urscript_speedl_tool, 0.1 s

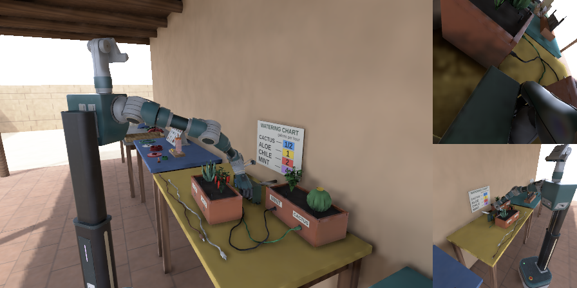R 164 598 1220, 0 99 11, 36 10 -93, 1, tips 15 35 105, 19 57 108, 7 45 63, -10 43 56, -22 41 51. Base. Camera 626, 0 23 97, 100 1 0

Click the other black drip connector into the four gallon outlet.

speedl(in_tool([-0.021, 0.000, 0.003, -0.01, -0.01, -0.08]), a=5)
rq_move(255)
set_thumb([0.000, 0.000, 0.000])
set_index([0.000, 0.000, 0.000])
set_middle([0.000, 0.000, 0.000])
set_ring([0.000, 0.000, 0.000])
set_little([0.000, 0.000, 0.000])
set_base([0.000, 0.000, 0.00])
